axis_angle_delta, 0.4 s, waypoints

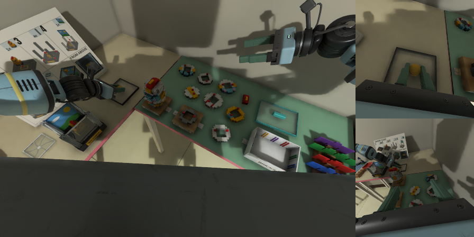R 608 -199 251, 33 85 -41, 93 -36 0, 80. L 626 310 27, 65 -34 -68, -46 -89 0, 27. Base. Head 3 60. Camera 183 3 525, 50 3 -87, 5 -100 0

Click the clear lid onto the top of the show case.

right position: 0.0 0.0 0.0; rotation: 0.76 0.65 0.06 0.1
left position: -2.5 1.0 4.5; rotation: 0.18 -0.48 0.86 0.6; gripper: 0.0
base: 0.0 0.0 0.0
head: 0.1 -0.1
